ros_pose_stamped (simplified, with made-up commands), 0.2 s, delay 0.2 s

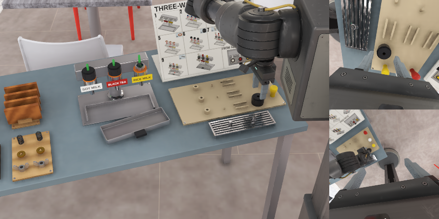R 457 -7 448, 0 0 -100, 0 -100 0, 110. L 437 152 61, 1 0 -100, 97 25 1, 57. Base. Camera -840 465 1131, 74 2 -67, 0 -100 -3
right_pose: {position: {x: 0.4567, y: -0.0073, z: 0.4476}, orientation: {x: -1.000, y: 0.000, z: 0.000, w: 0.000}}
right_gripper: {position: 0.1100}
left_pose: {position: {x: 0.4371, y: 0.1520, z: 0.0608}, orientation: {x: 0.611, y: 0.791, z: 0.003, w: 0.002}}
left_gripper: {position: 0.0575}
base: {forward: 0.0000, left: 0.0000, turn_left: 0.000}

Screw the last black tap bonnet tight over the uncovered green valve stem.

right_pose: {position: {x: 0.4567, y: -0.0070, z: 0.4475}, orientation: {x: -1.000, y: 0.000, z: 0.000, w: 0.000}}
left_pose: {position: {x: 0.4373, y: 0.1524, z: 0.0299}, orientation: {x: 0.612, y: 0.791, z: 0.003, w: 0.002}}
base: {forward: 0.0001, left: 0.0000, turn_left: 0.000}
